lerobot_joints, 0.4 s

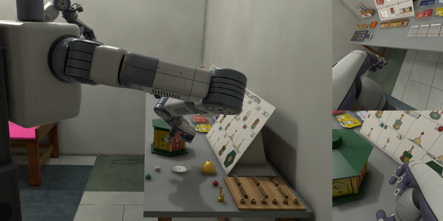R joints 75 60 -106 124 21 -58 120, 507 -191 89, 16 37 -91, 92 -38 0, 35, tips 15 12 115, 15 81 115, 6 44 74, -10 40 65, -21 39 59. L joints 65 64 -24 112 71 -104 31, 503 368 404, 0 0 -100, -100 0 0, 96, tips 15 12 123, 21 -106 124, 4 -106 125, -13 -107 122, -28 -104 102. Torso joints 694. Base. Camera -420 -868 528, 75 60 -27, 63 -77 4
{"right_j1.pos": 75.4, "right_j2.pos": 60.0, "right_j3.pos": -106.1, "right_j4.pos": 123.8, "right_j5.pos": 20.7, "right_j6.pos": -57.8, "right_j7.pos": 120.3, "right_grip.pos": 37, "right_thumb_x.pos": 15.3, "right_thumb_y.pos": 12.0, "right_thumb_z.pos": 115.2, "right_index_x.pos": 15.1, "right_index_y.pos": 81.2, "right_index_z.pos": 114.8, "right_middle_x.pos": 6.3, "right_middle_y.pos": 43.5, "right_middle_z.pos": 73.9, "right_ring_x.pos": -9.9, "right_ring_y.pos": 40.1, "right_ring_z.pos": 65.5, "right_little_x.pos": -21.0, "right_little_y.pos": 38.8, "right_little_z.pos": 59.4, "left_j1.pos": 64.5, "left_j2.pos": 63.9, "left_j3.pos": -23.6, "left_j4.pos": 111.8, "left_j5.pos": 70.6, "left_j6.pos": -104.0, "left_j7.pos": 30.9, "left_grip.pos": 100, "left_thumb_x.pos": 15.0, "left_thumb_y.pos": 12.0, "left_thumb_z.pos": 123.1, "left_index_x.pos": 21.1, "left_index_y.pos": -105.6, "left_index_z.pos": 124.2, "left_middle_x.pos": 4.0, "left_middle_y.pos": -106.2, "left_middle_z.pos": 125.3, "left_ring_x.pos": -12.6, "left_ring_y.pos": -106.9, "left_ring_z.pos": 121.5, "left_little_x.pos": -28.1, "left_little_y.pos": -104.4, "left_little_z.pos": 102.2, "t1.pos": 693.5, "forward.pos": 0.0, "left.pos": 0.0, "turn_left.pos": 0.0}

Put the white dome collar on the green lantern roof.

{"right_j1.pos": 68.5, "right_j2.pos": 66.0, "right_j3.pos": -110.3, "right_j4.pos": 122.0, "right_j5.pos": 9.1, "right_j6.pos": -49.0, "right_j7.pos": 122.7, "right_grip.pos": 38, "right_thumb_x.pos": 15.4, "right_thumb_y.pos": 11.3, "right_thumb_z.pos": 111.9, "right_index_x.pos": 15.2, "right_index_y.pos": 82.3, "right_index_z.pos": 112.9, "right_middle_x.pos": 6.3, "right_middle_y.pos": 43.5, "right_middle_z.pos": 74.9, "right_ring_x.pos": -9.9, "right_ring_y.pos": 40.6, "right_ring_z.pos": 66.7, "right_little_x.pos": -20.9, "right_little_y.pos": 38.8, "right_little_z.pos": 60.3, "left_j1.pos": 64.3, "left_j2.pos": 64.0, "left_j3.pos": -23.6, "left_j4.pos": 111.9, "left_j5.pos": 70.5, "left_j6.pos": -103.8, "left_j7.pos": 30.8, "left_grip.pos": 100, "left_thumb_x.pos": 15.0, "left_thumb_y.pos": 12.0, "left_thumb_z.pos": 123.1, "left_index_x.pos": 21.1, "left_index_y.pos": -105.6, "left_index_z.pos": 124.2, "left_middle_x.pos": 4.0, "left_middle_y.pos": -106.2, "left_middle_z.pos": 125.3, "left_ring_x.pos": -12.6, "left_ring_y.pos": -106.9, "left_ring_z.pos": 121.5, "left_little_x.pos": -28.1, "left_little_y.pos": -104.4, "left_little_z.pos": 102.2, "t1.pos": 694.7, "forward.pos": 0.0, "left.pos": 0.0, "turn_left.pos": 0.0}
